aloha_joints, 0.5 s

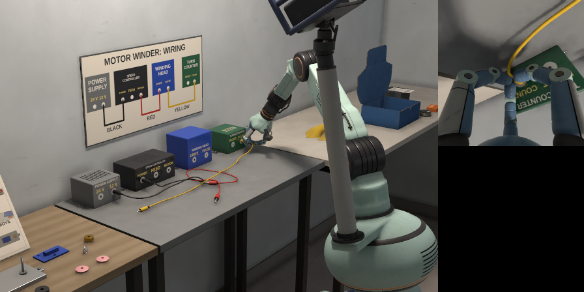R joints 33 36 82 49 34 -99, 604 -306 834, 55 3 -83, 71 50 49, 4, tips 0 -7 132, 13 5 132, -8 4 131. Torso joints 141. Base. Camera -851 1686 1616, 60 -74 -31, -78 -63 0
[0.580, 0.625, 1.423, 0.853, 0.586, -1.724, 0.03, 0.000, -0.007, 0.132, 0.013, 0.005, 0.132, -0.008, 0.004, 0.131, 0.141, 0.000, 0.000, 0.000]

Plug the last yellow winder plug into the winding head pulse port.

[0.576, 0.489, 1.555, 0.789, 0.612, -1.766, 0.20, 0.000, -0.022, 0.132, 0.020, 0.012, 0.132, -0.019, 0.011, 0.133, 0.141, 0.000, 0.000, -0.001]
